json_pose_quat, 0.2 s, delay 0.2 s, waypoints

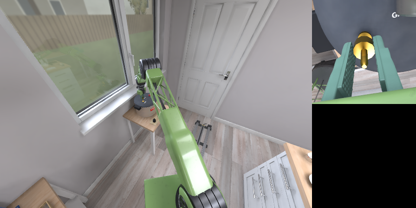R 1040 209 262, 0 0 -100, 77 -63 0, 27. Base. Head -8 41. Camera 23 183 1048, 75 -10 -66, -14 -99 0
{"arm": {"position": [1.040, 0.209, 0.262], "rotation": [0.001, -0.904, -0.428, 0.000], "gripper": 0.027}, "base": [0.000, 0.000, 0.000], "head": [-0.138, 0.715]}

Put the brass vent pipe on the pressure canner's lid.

{"arm": {"position": [1.035, 0.204, 0.249], "rotation": [0.004, -0.904, -0.428, 0.000], "gripper": 0.000}, "head": [-0.135, 0.716]}
